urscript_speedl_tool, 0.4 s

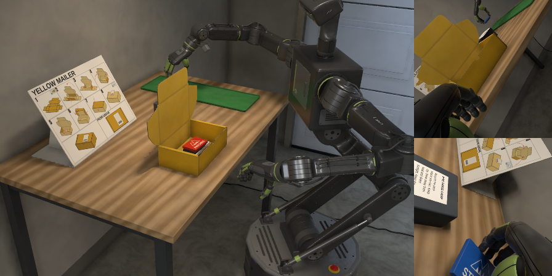R -125 735 1922, -8 98 17, -88 2 -48, 49, tips 15 14 124, 21 79 125, 4 76 125, -13 71 122, -28 73 109. L 161 808 1162, -32 93 20, 50 34 -79, 60, tips 15 -9 125, 21 -84 125, 4 -84 125, -13 -85 122, -27 -87 109. Base. Camera 1655, 1 48 88, 100 -1 0

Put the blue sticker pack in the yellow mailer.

speedl(in_tool([0.190, -0.015, -0.091, 0.03, 0.00, 0.15]), a=5) # right
rq_move(165) # right
set_thumb([0.000, 0.000, 0.000]) # right
set_index([0.000, 0.000, 0.000]) # right
set_middle([0.000, 0.000, 0.000]) # right
set_ring([0.000, 0.000, 0.000]) # right
set_little([0.000, 0.000, 0.000]) # right
speedl(in_tool([0.000, 0.000, 0.000, 0.00, 0.00, 0.00]), a=5) # left
rq_move(95) # left
set_thumb([0.000, 0.000, 0.000]) # left
set_index([0.000, 0.000, 0.000]) # left
set_middle([0.000, 0.000, 0.000]) # left
set_ring([0.000, 0.000, 0.000]) # left
set_little([0.000, 0.000, 0.000]) # left
set_base([0.000, 0.000, 0.000])
